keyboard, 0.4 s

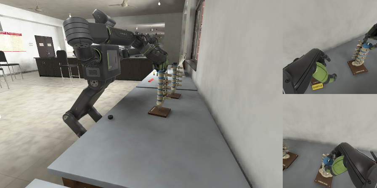R 118 113 796, 21 88 43, 90 0 -44, 16, tips 16 25 124, 15 67 125, 7 44 66, -10 42 59, -22 41 53. L 147 100 1009, -13 91 -39, -95 0 32, 32, tips 15 -14 124, 15 -79 125, 7 -44 74, -10 -40 66, -22 -40 59. Base. Camera 391, 0 31 95, 100 1 0

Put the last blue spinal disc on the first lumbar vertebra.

R> f1 z3 thumb 1 -9 1 index 0 9 1
